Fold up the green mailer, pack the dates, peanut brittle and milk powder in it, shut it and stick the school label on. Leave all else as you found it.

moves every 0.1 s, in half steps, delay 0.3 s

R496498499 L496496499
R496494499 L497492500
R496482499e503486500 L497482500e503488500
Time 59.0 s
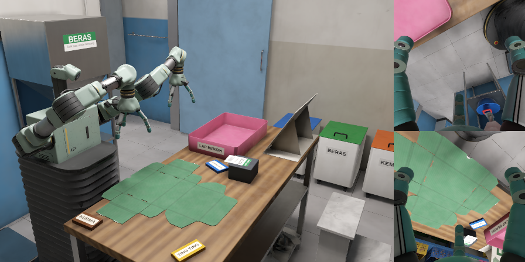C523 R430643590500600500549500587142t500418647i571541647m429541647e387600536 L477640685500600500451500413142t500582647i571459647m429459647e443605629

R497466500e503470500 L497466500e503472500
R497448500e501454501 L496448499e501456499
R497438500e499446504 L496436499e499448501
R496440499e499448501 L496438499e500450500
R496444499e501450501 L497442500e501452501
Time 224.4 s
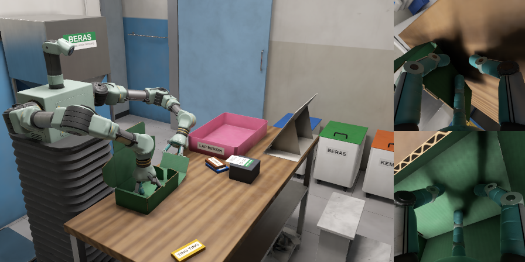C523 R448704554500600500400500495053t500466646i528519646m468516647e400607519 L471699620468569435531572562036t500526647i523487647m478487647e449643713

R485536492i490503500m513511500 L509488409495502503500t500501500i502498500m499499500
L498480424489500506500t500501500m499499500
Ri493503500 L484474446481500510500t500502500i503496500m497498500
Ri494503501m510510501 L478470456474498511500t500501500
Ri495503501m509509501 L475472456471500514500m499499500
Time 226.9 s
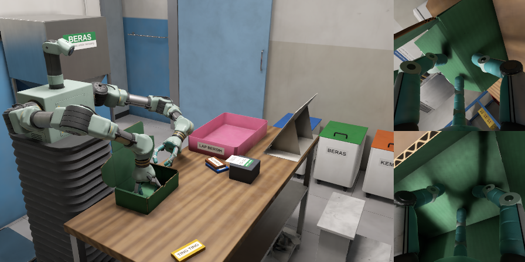C523 R448704554501600500400501494048t500466647i525518646m476519646e400606518 L463684589460546420521589541044t500532647i525485646m475485646e456650698

Ri514501504m486505504 Lt500492497i492505497m508505497
Ri515501504m485505504 Lt500490497i490506496m511506496
Rt500501500i516501504m484505504 Li492505497m508505497
R490534496504500501500i517501504m483505504 L497498492510500495500t500493498i497502499m503502499
R490532499508500500500m482504504 L494498489522500490500t500495499i502500501m498500501e519462482
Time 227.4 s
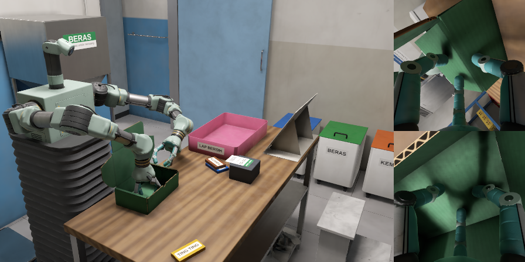C523 R448704554501600500400501494048t500466647i525517646m475518646e400606518 L463684589461548422522588543039t500530646i523486645m478487646e456649698

R490532502512500495500i518501504m481504504 L492498485533500484500t500498500i504498502m495498502
R492530506514500494500i519502504m481504504 L492500485537500482500m496498502
R495530509517500493500i519502504 L492500485539502481500t500499500i504498502m495498502
R495530512517500493500m484504503 L492502485539502481500t500499500i504498502m496499502
R498528517522500490500t500499500i517503505 L492508485539500481500m496499502
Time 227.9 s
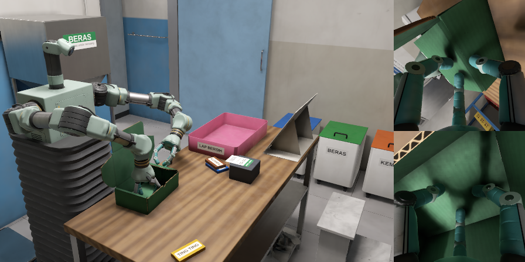C523 R447704554502600503400502495049t500466647i526516645m473517646e399607516 L463684588464558427526581552027t500526646i517490643m484490643e459644696

R503522524528498487500m495502500 L494518486539500481500t500499500i504499502
R507520531534498482500i512502506m507498498 L495528488533500484500
R511518539539498481500i507500506m513496497 L495536490523500489500m497499501
R514520547543498479500i500497506m512496498 L498542496507498498500t500499500i502500501m497499501
R520520555548498479500i493493505m507498498 L500548500491500508500t500499500
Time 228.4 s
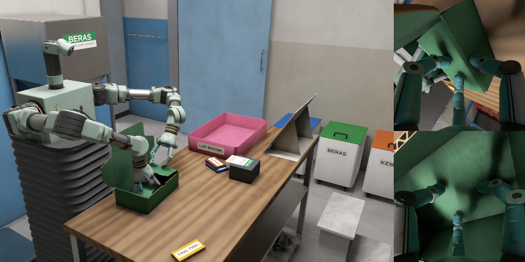C523 R448703556507599513400508496067t500466647i538519645m456521650e396609512 L462685587474581448537558572033t500527646i520487645m481488645e464632686

R523528561544498480500i483488504 L503540503485500508500
R524536564i471482504 L503526503489500506500
R498504496497500503500i458475503 L503490500505500497500i501501500
R492506485497498503500i446468502
Ri451473495
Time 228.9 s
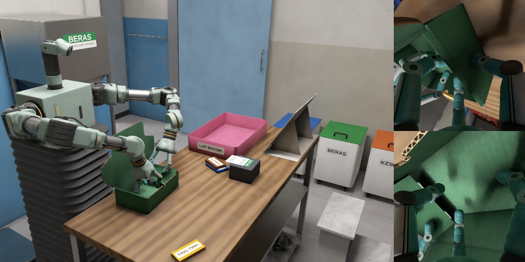C523 R451698563518594531402519499079t500466647i565535645m470517647e392613506 L461693586476584451538554575039t500530647i522486646m478486646e464635683

R491498498i491497496
Ri507507499
Ri512509501
hold
hold
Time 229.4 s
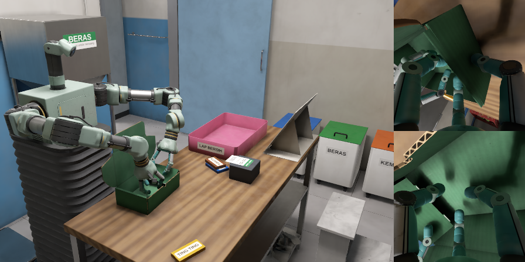C523 R452699563515595528401516498043t500466647i517508645m470517646e393612507 L463692586477585453538552576040t500530647i523485647m478485646e465633683

hold
R499500507507500495500 L499504499499500501500
R499502516516500491500 L496510499496500502500
R498504523522498487500 L494514500495500503500
R503504527523498489500 L494516500493500505500
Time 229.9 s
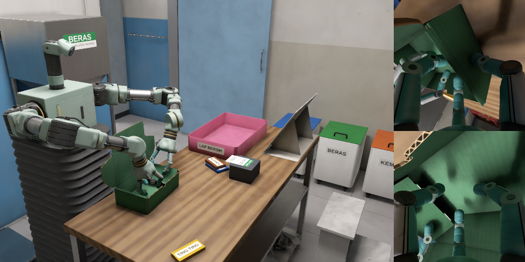C523 R452698563516594530402518498052t500466647i529517646m470517646e392612506 L462692586477585453539552576041t500530647i523485647m478485646e464633683

R514502542
R523500555508500497500 L494504500496500502500
R521498551 L496476502489500503500
R512498532 L499454504479500511500
R504496514 L500452506470500516500
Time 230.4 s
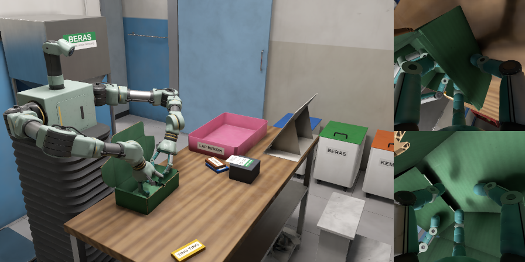C523 R453699568522588543403524500052t500466647i529517646m470517646e389619502 L462694586475583450537556574039t500529646i523485646m478485646e464636684

R500496508 L499468507464500519500t500499500i502499500m498499500
R500498506 L500486508461500519500
R500498506m500499501 L502496510459500519500
R502500507 L503500508457500521500
R500498508i501500501 L503500508457500521500t500497499
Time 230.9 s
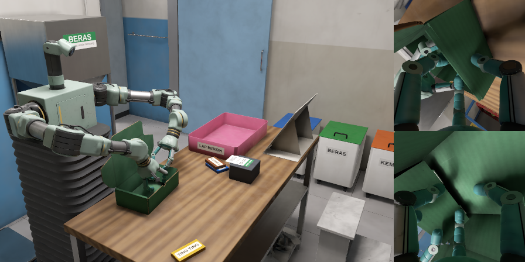C523 R456699575523587543403525501052t500466647i529517646m471518646e394620507 L462687587468572438532570564040t500530647i524486646m477486646e461639691

R500498508 L502498507457500521500
R499498510m498499500 L499498504459500519500t500496499
R502498515 L497500500468500515500t500495499
R506498524497498500500m497499500 L494500495481500510500
R510498531 L493500493489502506500
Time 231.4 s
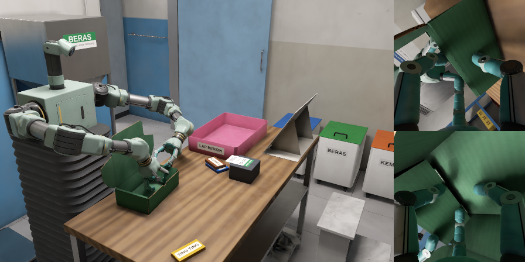C523 R457699577523587543403525501050t500467646i529517647m472517647e395620508 L463686589459543419519590538044t500532647i525485647m475485646e455652699

R510498533t500496501i501501500m496499501 L492498491492502503500t500495499
R509498526500498500500m495499501 L491500489t500495499
Rt500494502 Lt500495499
Rt500493502m493499501 L486496485496502502500
Rt500492502i502502501m493498501
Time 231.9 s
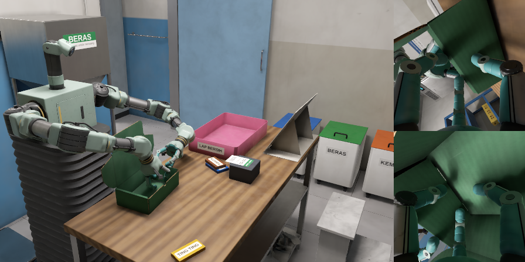C523 R459699580522588541403524501048t500470646i529516646m473517646e397619512 L464687591457528414512596525043t500530646i525485647m475485646e452658700

Rm492498501 Lt500496500i500502500m499501500
Rt500491502m491498501
Rt500490502i503502501 Li499502500m499502501
Rm490498501 Lt500497501
Rt500489502 L486500485499502501500
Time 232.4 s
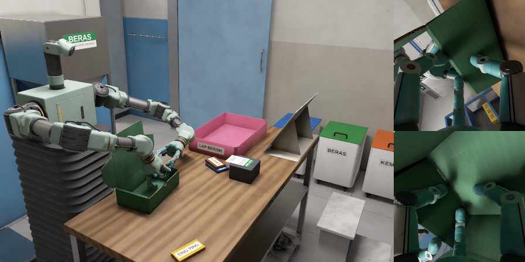C523 R460699580522589541403524501047t500469646i528516646m474517646e398619513 L465687591457527414512596524043t500528646i526485647m475485646e452659700

R499498513i503503502m489498501 L486506485m500502500
Rt500489502 L486514485i500502500
Rt500489503i503504502m489499502 L485522484499502501500
Rt500489503m489499502 L484526485m500502499
Rt500489502m489499502 L485528487t500498500
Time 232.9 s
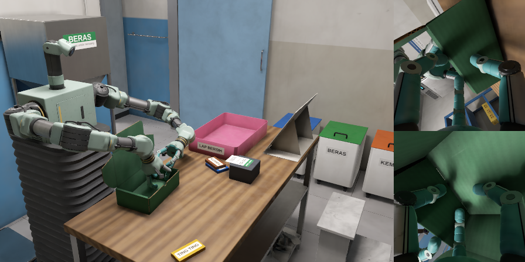C523 R460699581521589541403523500049t500468646i529516646m473517646e398619513 L465687591458527414512596524042t500528647i525485647m475485647e452659700

R501496514494498500500i500501500 L485528487t500500501i500504499m500504499
R504502514488498505500i500500499 L485530487t500503501i500507499
R505506512481500510500i499499499m490499501 L485530487t500506502i499508499
R506512514481500510500t500493501i499498499 L485532487t500509503m501509499
R505512515486500506500t500494501 L485532487t500511504i500513499m502510499
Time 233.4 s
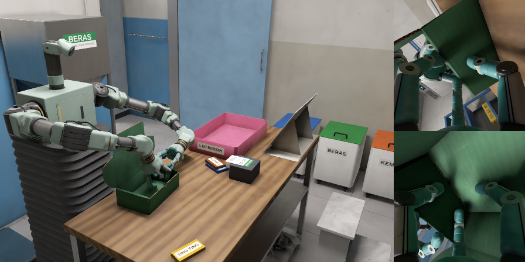C523 R459700581521589540403523500055t500464647i531519648m471517647e399619514 L465691591458526413512596523042t500522645i525480647m475480647e451661699

R504508514492500503500t500496501i499499500 Lt500514505i500515499m501514499
Lt500516506i499516499m501516499
Rt500497501m489495500 Lt500518506i499518499m501517499
Rt500498501 Lt500518506i499519498m502518498
Lt500518505i499520497m502519497
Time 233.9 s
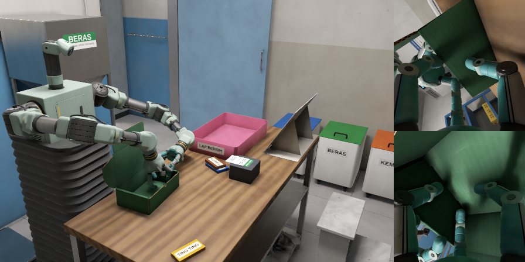C523 R460701581516594530402517497055t500462647i530517647m471519647e403616521 L465692591458525413512597522043t500520643i525477647m475477647e451662698

Rt500499501m488494501 Lt500516504i498521497m502520497
R501504511t500497500i502501500m486495500 L485526487t500515504i498522497m502521497
R494502500501500499500m486494500 L485514490i498523496m503519497
R488498487t500496500i503502500m484495500 L487502491t500512502i500519497m499518497
R488492484504502498500 L487494491507502498500t500510501i501519496m498518497
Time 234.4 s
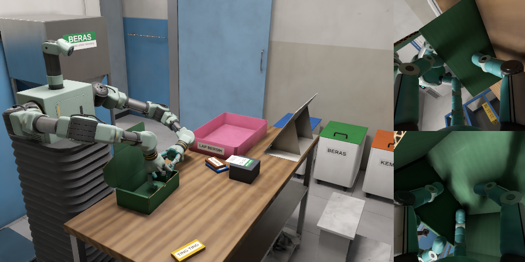C523 R460701581516594529402517497054t500463648i530517647m471519647e403616521 L465692590458525413512597522050t500533647i525478647m475479647e451662698

R489486485504502498500t500501499m487499500 L487488494510502495500t500506500i502518496m497516496
R491484489505502497500t500502499m491498500 L488484495514500494500t500502500i503515497m497513497
R489480488t500502499m496501500 L493480505517500493500t500502499i508508498m492507498
R483454474t500501500m501502500 L510478533522502490500t500509498i519501500m483498500
R476422455t500504500i496498500m505505500 L528476565528502487500t500515498i527489501m474488501
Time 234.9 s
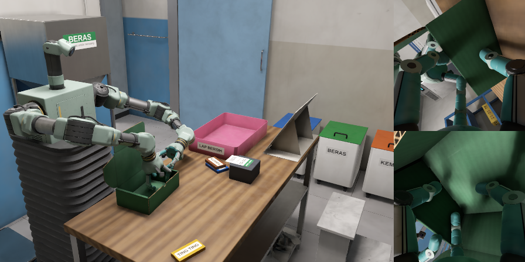C523 R458700579517593532402519497065t500461647i532519647m458515647e401616517 L464689590458529414514596526051t500545649i526491645m474491645e452659699

R473404434496500502500t500505500m514501500 L537468581534500482500t500517499i532480500m475479502
R474406421490500505500t500508500i493496500m514500500 L534462579539500481500t500513499i519477500m482480501
R479410415486500506500t500512500i490494500m513497500 L532458572540500479500i506482501m492485501
R485418412486502506500i496497500m512495500 L535460566540502479500t500503500m498490500
R496446405486510495500t500505500i495497500m510495500e460454478 L540470554537506479500i498496501
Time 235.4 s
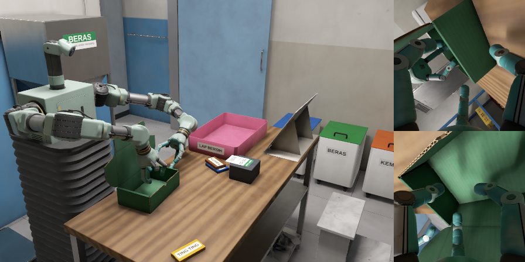C523 R455686570517593532402519498056t500466646i529517647m464518647e394608510 L469684601461549422522587544104t500562647i557481646m446480646e453648704

R504476399485520484500t500502500i497498500m505497500 L546480541534512477500i498499500
R509498393484528475500t500502500i496498499m503498499 L552492525533518475500
R512502393484530473500t500507497i491495496m508495496 L556496518531522474500
R512504393484528473500t500499500i499500500m501499500 L559500515530522476500
R512502396486528471500t500498501i502501501 L559502515528522474500
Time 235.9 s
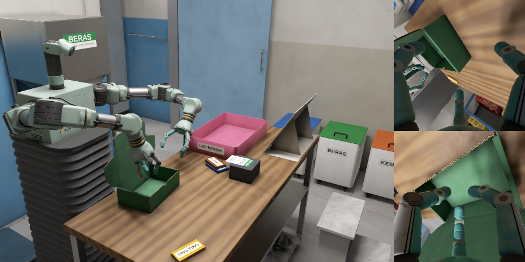C523 R454674548523595519403522503032t500477646i521512647m479512647e384595503 L479678614469575441538567564117t500567647i558467647m442467647e455634707

R511504397486528471500 L559502515528522474500
R512504396484530470500 L559502515528524474500
R512504396483528471500e471532469 L559502518528524474500
R514504394484530473500e473542468 L559504518528522474500
R515506396484530473500e476546470 L558504517528522474500
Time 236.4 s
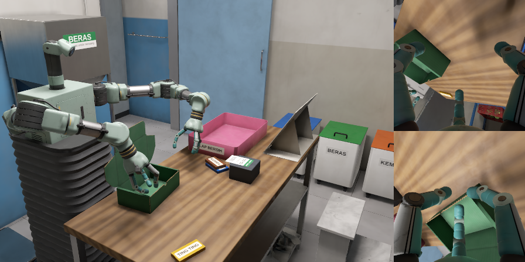C523 R458675524545589501413544521029t500477647i519511646m480511647e373594495 L493680619477591465560542568117t500567647i557467647m442467647e461626695

R515504396486530471500e483542477 L558504517530522473500
R514506397484528470500 L559504518530522473500
R513502402484526473500 L556502518527522476500
R508502434488518481500 L538502512519516485500
R504500469
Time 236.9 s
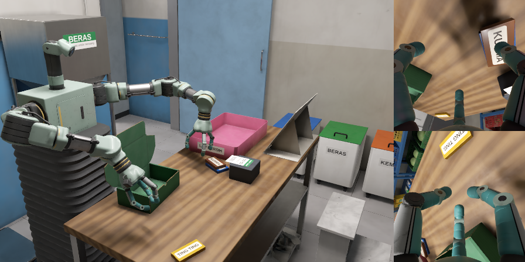C523 R462676499561576479431565532030t500477647i520511646m480511647e366602489 L508682624491599489577514562117t500567647i557467647m442467647e465620684

hold
L497496503500500497500
R497496503
hold
hold
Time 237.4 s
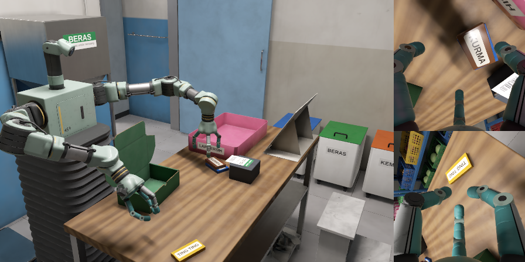C523 R464677488566568467442574534030t500477647i520511646m480511647e364607486 L515682626499600500583501555117t500567647i557467647m442467647e466617677

hold
R496498499
R494498498 L494498500
hold
R494496498
hold
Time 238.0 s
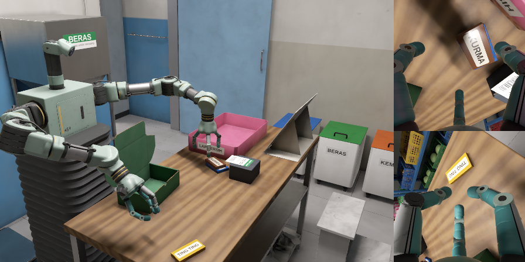C523 R464677488566568467442574534030t500477647i520511646m480511647e364607486 L515682626500600500583500555117t500567647i557467647m442467647e466617678

hold
hold
hold
B506500500
B516500500
B523500500
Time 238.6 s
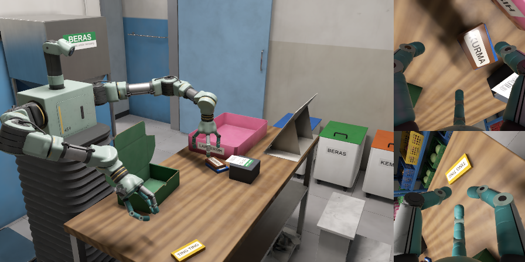C523 R464677487566568467442574534030t500477647i520511646m480511647e363607485 L514682626500600500583500555117t500567647i557467647m442467647e466617678

B522500500
B513500500
hold
hold
R485486508
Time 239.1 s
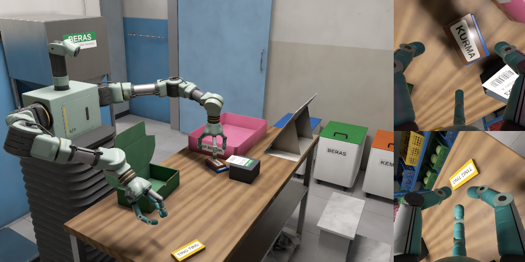C523 R472678483566568468441573534030t500477647i520511646m480511647e371608482 L523683621500600500583500555117t500567647i557467647m442467647e472617673

L496496502
hold
hold
hold
hold
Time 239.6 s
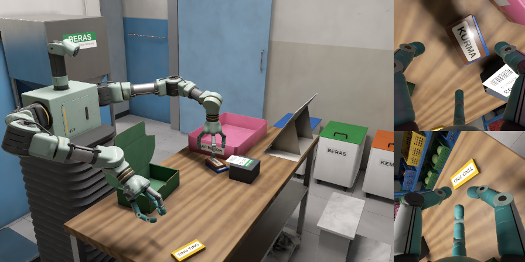C523 R470676484566567467442574534030t500477647i520511646m480511647e371607481 L521681622501600499583500555117t500567647i557467647m442467647e473617674

hold
hold
hold
hold
Rt500506501i499500502m500500501
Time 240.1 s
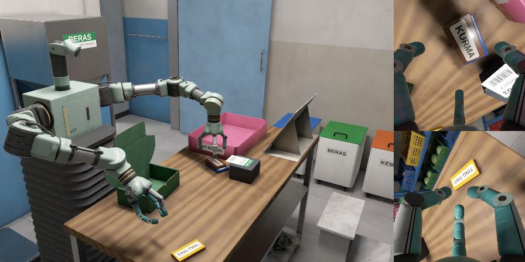C523 R471676483566568467442574534030t500477647i520511646m480511647e371607481 L522682622500600500583500555117t500567647i557467647m442467647e473617674

Rt500520500i496500504m498501505
Rt500539493i496501508m504498507
Rt500547483i495501507m504497507
Rt500533485i494500503m506496503
hold
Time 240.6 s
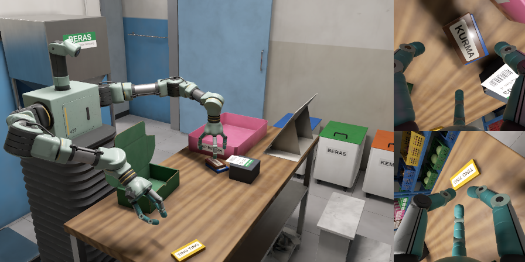C523 R471677483566568467441573534022t500491648i519512650m478512650e371608481 L522682622500600500583500555117t500567647i557467647m442467647e473617674

Rt500506496i497499500m504498500
Rt500500501i497498498m503498498
Rt500492505i496495489m506497489
Rt500477513i496494471m506497470
Rt500473513i507500459m495503459
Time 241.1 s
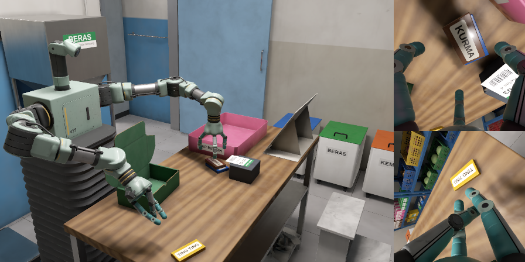C523 R471677483566568467442574534029t500531632i513513655m484508655e371607481 L522682622500600500583500555117t500567647i557467647m442467647e473617674

Rt500478508i510503467m491506467
Rt500481509
Rt500489505i502503495m498504495
Rt500495502i501501497m499501497
R500498500 L496498502
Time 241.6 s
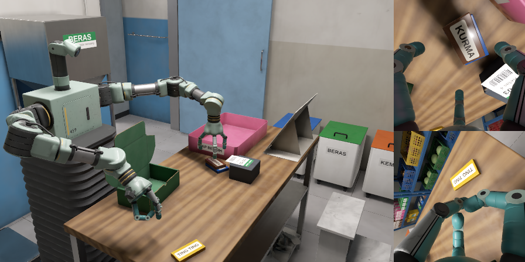C523 R471677483566568467442574534011t500507644i515508613m485508613e371607481 L522682622500600500583500555117t500567647i557467647m442467647e473617674

R525510487 L502524504
R558528471499500501500 L506558508
R585544458497500503500 L510584509
R595548453496500502500e591552549 L510586506500502500500
R594550452496502502500 L504576504
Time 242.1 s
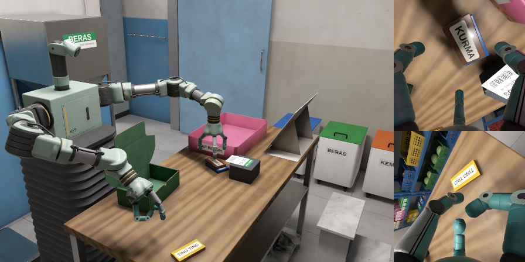C523 R474678482566568467441573534009t500500647i516509608m484509608e372608482 L522684622500600500583500555117t500567647i557467647m442467647e473617674

R586550451 L500564503t500497500i497501500m502501500
R568558454496500499500 L495542503t500495500i495502500m504503500
R550566456496500496500 Li495503500m505503500
R526568467 Lt500497500i495503500m505503500
R508560485 Lt500498500i495503500m505503500
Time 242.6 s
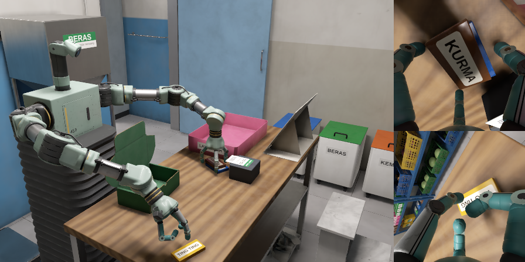C523 R495690471564569466440573533009t500500647i516509608m484509608e390619492 L524703623500600500584500555114t500565647i556468646m443467646e474628672

R485538511503500503500 Lt500498500i495503500m505503500
R467516537506500511500 Lt500497500i495503500m505503500
R453500552509500516500 L497496500t500496500i501500500m505503500
R450498560510500519500 Lt500496500i502499500m505503500
R448498558511500521500e494462492 Lt500496500i502499500m505503500e502504486
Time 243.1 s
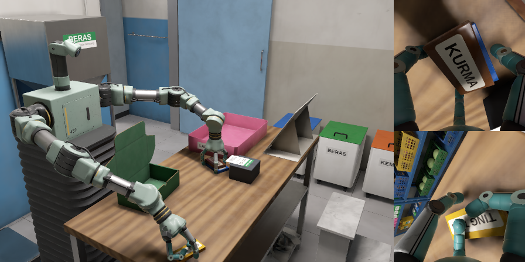C523 R499703467564569465440573533009t500500647i516509608m484509608e397634499 L524704623500600500584500555100t500560647i549472646m450472646e474629672

R451498558511500521500e500462497 Lt500501500i499501500m501500500
R451496558513500522500e500466500 Lt500496500i492505500m506504500
R451498558514500523500 Lt500490500i485509499m512508499
R452496557513500525500 Lt500485499i482511498m518511497
R452496557514500526500 L496496499t500485499i488509499m514510498
